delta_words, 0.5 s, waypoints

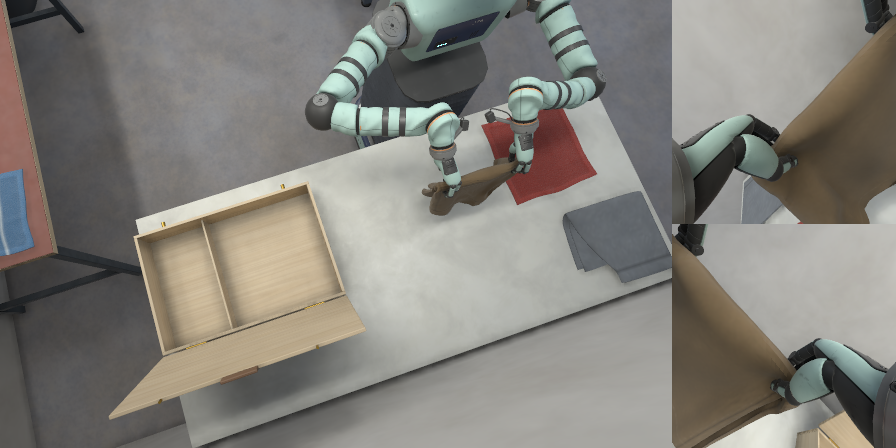R 307 1142 342, 5 99 -13, 32 -14 -94, 3, tips 14 36 102, 18 51 106, 2 51 105. L 488 1141 401, 4 99 -13, -29 14 95, 2, tips 15 -36 103, 18 -51 105, 2 -49 105. Base. Camera 2243, 1 98 20, 100 -1 0

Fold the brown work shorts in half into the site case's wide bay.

R right 16 up 62 near 52 tipnear 1 tipright 1 close 3t505533479i498473486m502486493 L right 17 up 61 near 52 tipnear 1 close 2t504468479i498528485m502512494 B500500500
